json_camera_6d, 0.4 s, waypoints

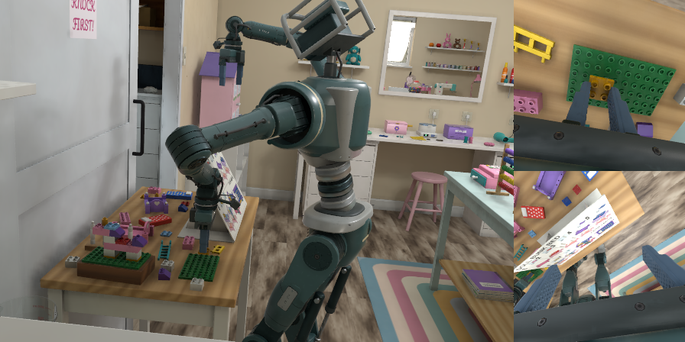R -98 -335 1889, -8 97 24, 47 -18 86, 110. L -155 222 1476, -7 97 22, -4 22 -97, 25. Base. Camera 638, 8 -97 -24
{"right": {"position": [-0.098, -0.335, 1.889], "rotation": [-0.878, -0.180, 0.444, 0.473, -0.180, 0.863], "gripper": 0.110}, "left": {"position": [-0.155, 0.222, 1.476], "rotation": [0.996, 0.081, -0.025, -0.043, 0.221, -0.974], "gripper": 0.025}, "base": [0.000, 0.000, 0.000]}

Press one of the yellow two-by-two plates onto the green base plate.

{"right": {"position": [-0.098, -0.335, 1.889], "rotation": [-0.878, -0.180, 0.444, 0.473, -0.179, 0.863], "gripper": 0.110}, "left": {"position": [-0.162, 0.226, 1.490], "rotation": [0.996, 0.085, -0.025, -0.044, 0.227, -0.973], "gripper": 0.000}, "base": [0.000, 0.000, 0.000]}
